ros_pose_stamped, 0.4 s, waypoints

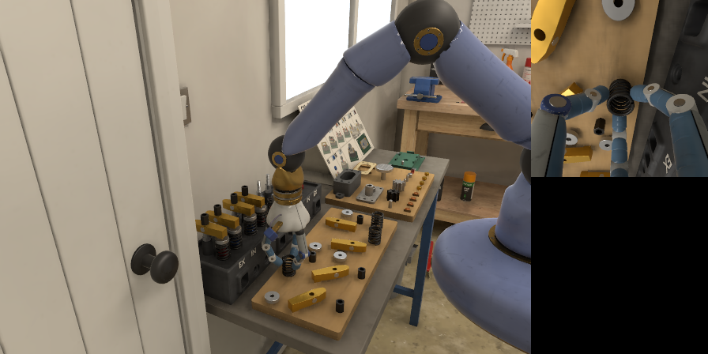R 509 157 60, -1 -1 -100, 91 -41 0, 29, tips 0 -22 147, 20 11 147, -19 11 147. Base. Camera 141 823 594, 49 -77 -40, -85 -52 -3
pose: {position: {x: 0.5085, y: 0.1572, z: 0.0605}, orientation: {x: 0.838, y: 0.545, z: -0.005, w: 0.002}}
gripper: {position: 0.0286}
thumb: {thumb_x: 0.0000, thumb_y: -0.0218, thumb_z: 0.1471}
index: {index_x: 0.0198, index_y: 0.0112, index_z: 0.1470}
middle: {middle_x: -0.0194, middle_y: 0.0110, middle_z: 0.1470}
base: {forward: 0.0000, left: 0.0000, turn_left: 0.000}

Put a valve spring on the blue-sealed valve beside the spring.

pose: {position: {x: 0.5087, y: 0.1573, z: 0.0691}, orientation: {x: 0.838, y: 0.545, z: -0.005, w: 0.002}}
gripper: {position: 0.0105}
thumb: {thumb_x: 0.0000, thumb_y: -0.0114, thumb_z: 0.1420}
index: {index_x: 0.0065, index_y: 0.0035, index_z: 0.1410}
middle: {middle_x: -0.0071, middle_y: 0.0042, middle_z: 0.1410}
base: {forward: 0.0001, left: -0.0001, turn_left: 0.000}
